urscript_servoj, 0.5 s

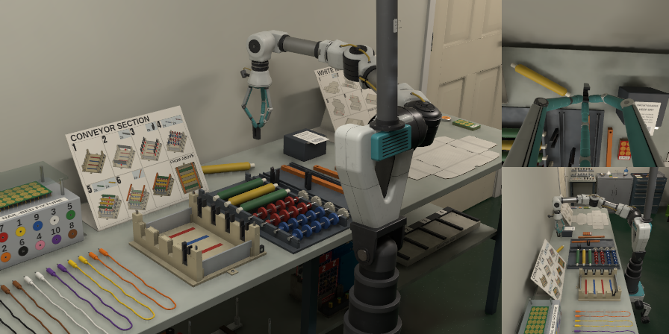R joints 110 27 -108 43 -74 91 -49, 740 -232 146, 0 0 -100, -46 -89 0, 6, tips 0 -11 199, 10 8 199, -4 2 197. Torso joints 276. Base. Camera -1076 1432 1033, 69 -61 -39, -67 -75 1
servoj([1.9157, 0.4688, -1.8799, 0.7426, -1.2858, 1.5958, -0.8467])
rq_move(246)
set_thumb([0.000, -0.011, 0.199])
set_index([0.010, 0.008, 0.199])
set_middle([-0.004, 0.002, 0.197])
set_torso([0.276])
set_base([0.000, 0.000, 0.0000])

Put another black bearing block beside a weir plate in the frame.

servoj([1.9538, 0.4494, -1.8715, 0.7035, -1.2806, 1.6506, -0.8644])
rq_move(255)
set_thumb([0.000, -0.006, 0.198])
set_index([0.006, 0.001, 0.197])
set_middle([-0.005, 0.003, 0.198])
set_base([0.000, 0.000, -0.0001])
